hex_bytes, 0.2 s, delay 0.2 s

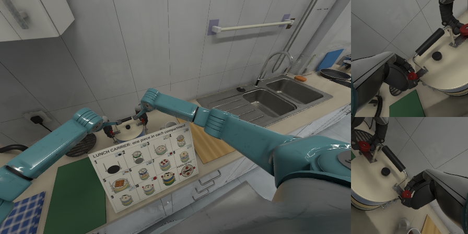R -177 499 478, 0 100 0, -64 0 77, 20, tips 14 28 124, 23 62 125, 6 63 125. L -332 499 388, -1 100 0, 48 0 -88, 20, tips 15 -30 124, 24 -65 125, 6 -65 125. Base. Head -26 45. Camera 684, 0 70 71, 100 0 0

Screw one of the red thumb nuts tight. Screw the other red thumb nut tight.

8028057FE7FE806B80F358008008008008008007FB7F27F98008008008037F8ADEF2F7FD81780D8077EB8028007F3803800800800800800
